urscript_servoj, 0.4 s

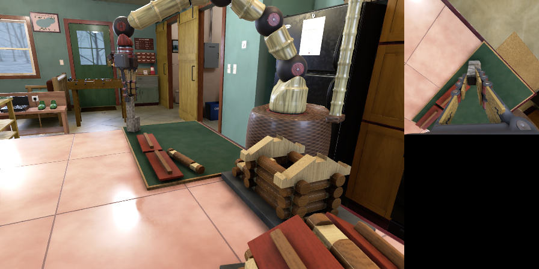R joints 39 33 19 63 0 65 -155, 592 -449 172, 0 1 -100, -90 -43 0, 21. Torso joints 293. Camera 1075 524 331, -66 -69 -30, -73 68 1
servoj([0.6763, 0.5673, 0.3396, 1.1050, 0.0038, 1.1296, -2.6980])
rq_move(214)
set_torso([0.293])

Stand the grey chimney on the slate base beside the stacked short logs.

servoj([0.5836, 0.4245, 0.3586, 1.2196, -0.0020, 1.1334, -2.6635])
rq_move(255)
